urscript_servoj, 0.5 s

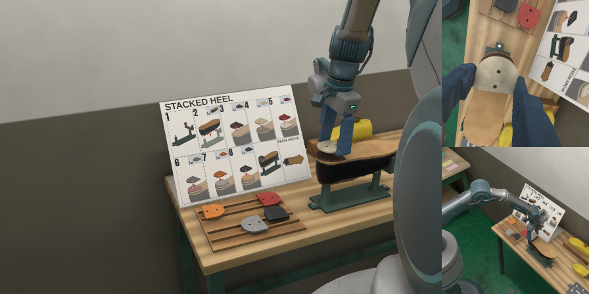R joints 49 52 80 10 37 53, 502 -513 985, 19 -7 -98, 92 -33 21, 62. Torso joints 314. Camera 25 214 1345, 72 -57 -41, -63 -77 -4
servoj([0.8633, 0.9158, 1.4014, 0.1699, 0.6470, 0.9256])
rq_move(80)
set_torso([0.314])

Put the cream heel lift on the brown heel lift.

servoj([0.8629, 0.9260, 1.3994, 0.1719, 0.6381, 0.9231])
rq_move(94)
